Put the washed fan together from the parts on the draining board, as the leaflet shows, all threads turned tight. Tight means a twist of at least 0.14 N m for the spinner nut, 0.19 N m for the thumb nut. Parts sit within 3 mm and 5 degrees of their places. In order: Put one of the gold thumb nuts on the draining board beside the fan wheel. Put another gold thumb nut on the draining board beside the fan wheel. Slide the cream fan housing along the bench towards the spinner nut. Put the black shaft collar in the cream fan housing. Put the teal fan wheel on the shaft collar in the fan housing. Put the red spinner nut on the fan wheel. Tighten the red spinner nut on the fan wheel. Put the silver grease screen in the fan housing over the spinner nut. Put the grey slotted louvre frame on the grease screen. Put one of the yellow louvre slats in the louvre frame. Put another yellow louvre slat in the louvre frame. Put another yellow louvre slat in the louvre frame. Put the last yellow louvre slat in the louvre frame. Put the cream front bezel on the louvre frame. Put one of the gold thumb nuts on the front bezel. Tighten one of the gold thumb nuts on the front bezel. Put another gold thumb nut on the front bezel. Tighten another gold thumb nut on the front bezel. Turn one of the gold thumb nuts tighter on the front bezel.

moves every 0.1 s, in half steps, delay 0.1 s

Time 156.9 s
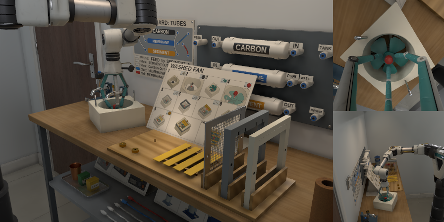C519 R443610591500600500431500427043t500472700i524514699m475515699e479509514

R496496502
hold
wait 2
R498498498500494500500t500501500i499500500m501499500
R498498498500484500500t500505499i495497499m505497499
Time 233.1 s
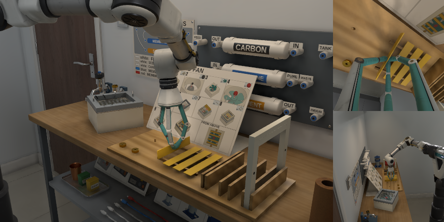C519 R507618502509599492572488432000t500490698i504501699m496501699e484498434

hold
R496488500
R496480502
R491464511502496502500
R483454527503492506500
R469444555505482513500
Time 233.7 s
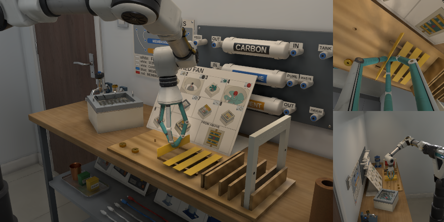C519 R506615503509599492572488432000t500490698i504501699m496501699e483497434

R456442582506476519500
R444442605510468521500
R437442616512466521500
R430440622516464520500
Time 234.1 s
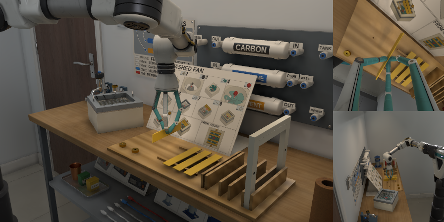C519 R500607515500600496581497441000t500490698i504501699m496501699e484502436

R428440622517464516500
R426438621517466512500
R424436621517466510500
R422436621518464506500
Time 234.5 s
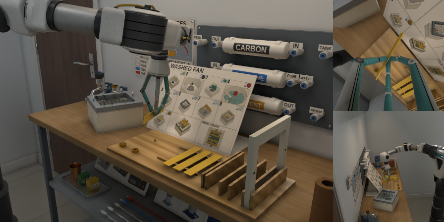C519 R489598533491600503590509457000t500490698i504501699m496501699e486518444

R422438621516460504500
R422446623512454501500
R425454629506450499500
R429466636500444500500
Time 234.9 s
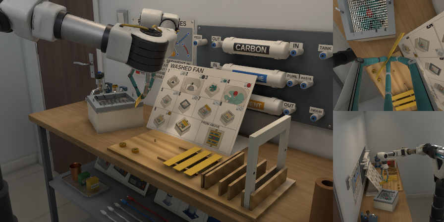C519 R475587557486598510597516482000t500490698i504501699m496501699e486531462

R434478640496440500500e475512678
R440492641492438503500e469486680
R451506634490440503500e463464671
R463524609490450503500e461468637
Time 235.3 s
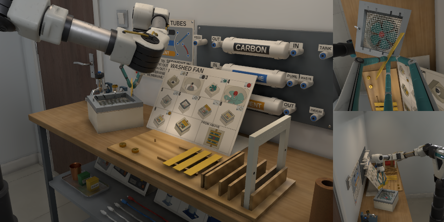C519 R464583580482598503597517515000t500490698i504501699m496501699e481535492

R474538578494464501500
R486546543498480502500
R492544517500490500500
R498534502
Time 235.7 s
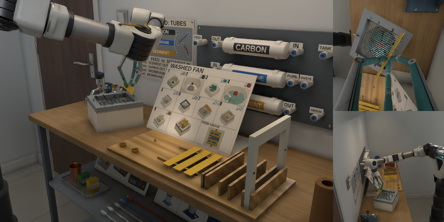C519 R459589595480598493590521537000t500490698i504501699m496501699e475531511

R496522500
hold
hold
hold
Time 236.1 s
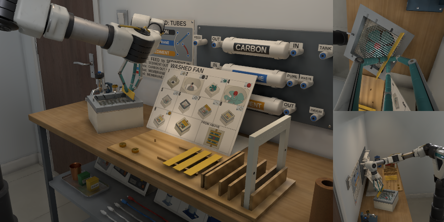C519 R459594595481598493590521539000t500490698i504501699m496501699e474533512

R498498498
hold
hold
hold
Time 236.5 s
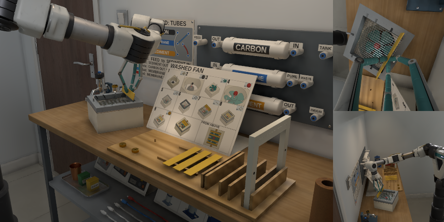C519 R459594595481598493590521539000t500490698i504501699m496501699e474533512

R496500500
hold
R498502500498502500500
R498502500
hold
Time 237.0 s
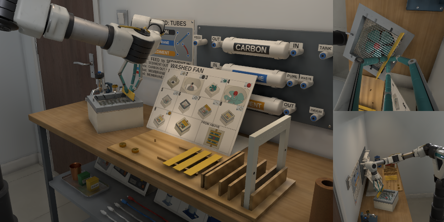C519 R459595595481598492590521538000t500490698i504501699m496501699e474533512

R498500498
hold
hold
hold
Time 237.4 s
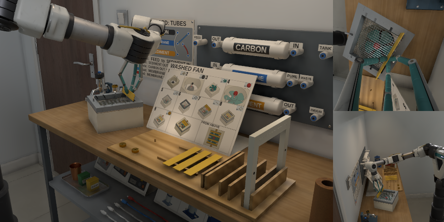C519 R459595595481598492590521538000t500490698i504501699m496501699e474533512

R496498500t500510497i484492493m517492493
R496502500t500509497i485493493m515492493
R496504500t500508498i486493494m514493494
R496508498t500507498i487494495m513493494
R498508498i488494495m512494495
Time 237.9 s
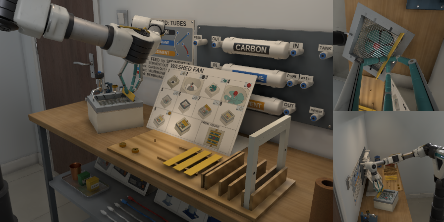C519 R459596595481598492590521538000t500490698i504501699m496501699e474533512

R498510498t500506498
R498508500
R498506500i489495495
R498504500
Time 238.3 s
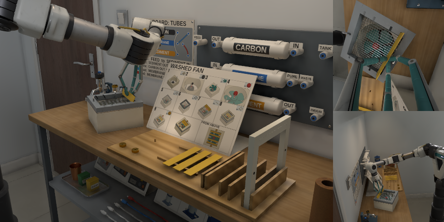C519 R459598595480598492590521538000t500489698i504501699m496501699e474534512

Rm511495495
hold
hold
Rt500503499i494497498m506497498
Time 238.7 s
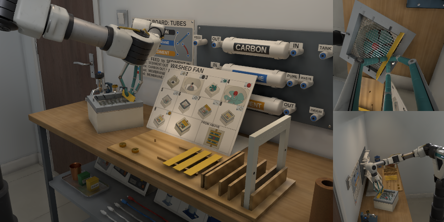C519 R459598595480598492590521538000t500489698i504501699m496501699e474534512

Rt500500501i500500501m500500501
Rt500499500i501501500m499501500
Rt500499500i501501500m499501500
Rt500499499i502502499m498502499
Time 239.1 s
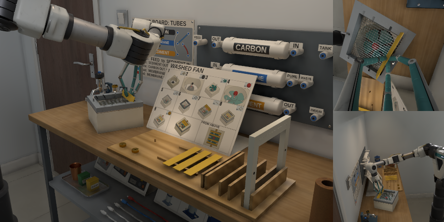C519 R459598595480598492590521538003t500487699i506501699m495501700e474534512

Rt500498500i503502500m497502500
Rt500491500i512508500m488508500
Ri513510500m486510500
Rt500495501i513511501m487511501
Rt500501501i510509502m490510502
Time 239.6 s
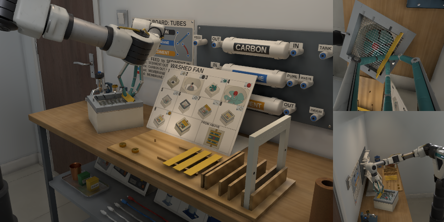C519 R459598595480598492590521538019t500479699i513505698m487505698e474534512

Rt500503500
Rt500503500i504505502
Ri503504502m496505502
Rt500501500i502503502m497504502
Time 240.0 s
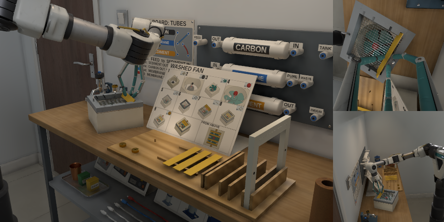C519 R459598595481598492590521538029t500481700i519511698m481511698e474534512

R500500500m498503502
R502494500i501502502m499503502
R506486503
R510476503i499501501m500502501
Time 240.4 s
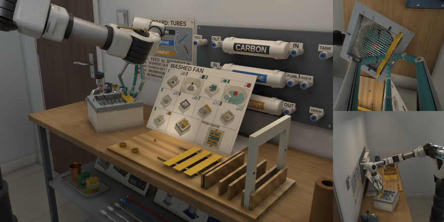C519 R460597596481598492590521538030t500482700i519512700m481512700e474534512

R508468503i498499500m502498500
R504462502i497497499m503496499
R500468500i497497499m503496499
R498478500
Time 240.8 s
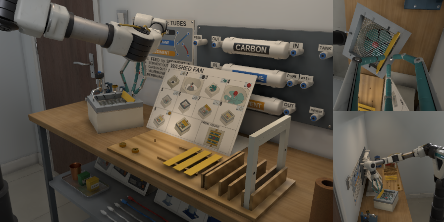C519 R461593596481598492590521538027t500482700i517511700m482511700e474532513

hold
hold
hold
R499488488500502496500
R505480472501508492500t500497500i502501500m498501500
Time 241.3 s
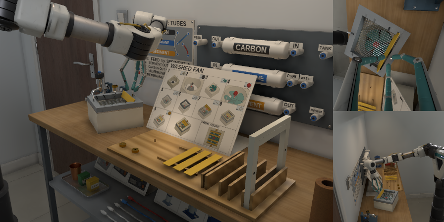C519 R462591596481598492590521538024t500482700i516510700m483509700e474531513

R516466439502518484500t500492500i507504500m494504500
R527458406502530478500t500488500i510505500m490506500
R540458373502542474500
R548466352502550474500t500496500m496502500
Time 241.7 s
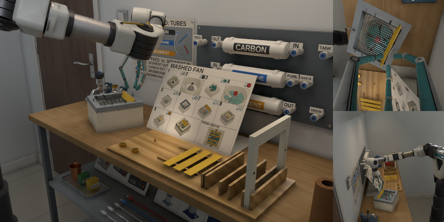C519 R465587589488599494594514530039t500474700i522513700m478513700e479529504

R555484343502554478500
R561500343502556482500
R567518346501556488500
R573532350501556494500
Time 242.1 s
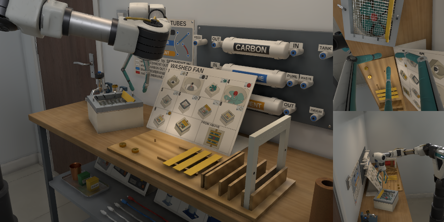C519 R475584564501600499600499500048t500469700i526515700m474515700e487525478

R578544357500552498500
R582552359500550500500
R584556363498546500500
R586556364496544500500
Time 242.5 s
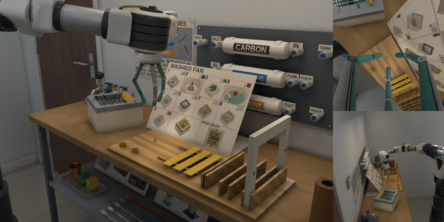C519 R489591539503600499595497469048t500469700i526515700m474515700e488515451

R584556363496542498500
R580556361496540496500
R572556360495536491500
R563556365495534487500
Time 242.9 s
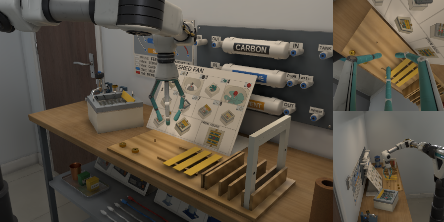C519 R503601516503600496584495447048t500469700i526515700m474515700e484503435

R549554388495528487500
R536552415497520490500
R519542450
R508532475
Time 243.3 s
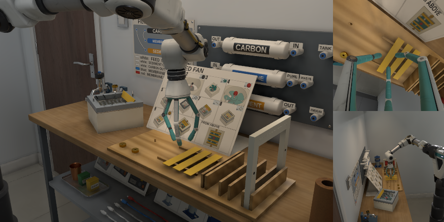C519 R512610498507599493574490434048t500469700i526515700m474515700e481493429

R501516492500502498500
hold
R496500500
hold
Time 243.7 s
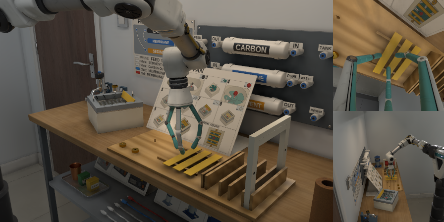C519 R515615493509599492572488432048t500469700i526515700m474515700e481494429

hold
R496504500
R496510500
R496518500500500502500
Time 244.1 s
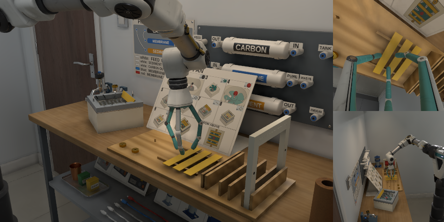C519 R515616493509599492572488432048t500469700i526515700m474515700e481494429

R498524498
R498526498
R498524498
R496518500
